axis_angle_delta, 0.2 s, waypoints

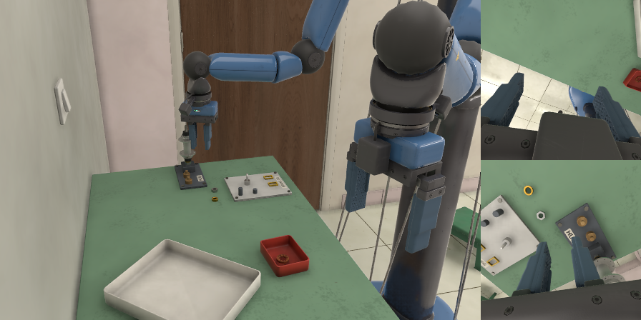R 516 -296 140, 0 0 -100, 80 -61 0, 29. L 596 457 327, 0 0 -100, 0 -100 0, 94. Base. Camera 988 793 631, -44 -80 -42, -88 48 0

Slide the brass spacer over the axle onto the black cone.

right position: 0.2 4.6 -3.4; rotation: 0.02 -0.01 1.00 23.0
left position: 0.0 -0.1 0.0
base: 0.0 0.0 0.0
